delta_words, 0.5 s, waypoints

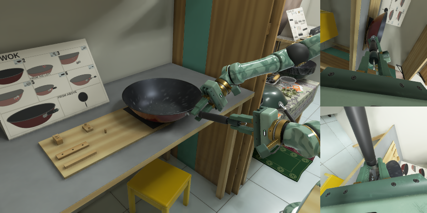R 132 446 715, -68 52 -52, -52 -84 -17, 23. L 232 405 609, -63 25 73, -17 -97 19, 22. Base. Camera 537, 0 50 87, 100 -1 0

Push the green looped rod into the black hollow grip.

R near 1 tipaway 0 close 13 L left 1 up 3 away 1 tipnear 2 tipright 1 close 22 B500500500
